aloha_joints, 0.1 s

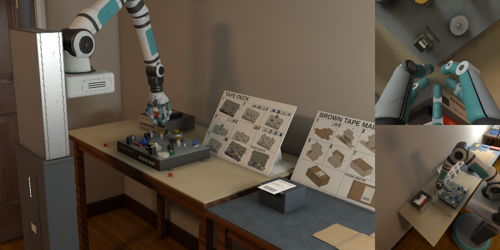R joints -15 48 112 -4 15 -66, 535 124 903, 10 1 -100, 9 100 1, 32, tips 0 -24 147, 22 -7 146, 14 20 146, -14 20 146, -23 -7 147. Torso joints 843. Base. Camera -733 -1685 1484, 60 75 -26, 78 -62 0
[-0.264, 0.830, 1.954, -0.073, 0.263, -1.151, 0.20, 0.000, -0.024, 0.147, 0.022, -0.007, 0.146, 0.014, 0.020, 0.146, -0.014, 0.020, 0.146, -0.023, -0.007, 0.147, 0.843, 0.000, 0.000, 0.000]

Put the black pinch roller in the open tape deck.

[-0.347, 0.840, 1.937, -0.230, 0.212, -0.814, 0.20, 0.000, -0.025, 0.146, 0.022, -0.007, 0.146, 0.014, 0.019, 0.146, -0.014, 0.019, 0.146, -0.022, -0.007, 0.147, 0.843, 0.000, 0.000, 0.000]
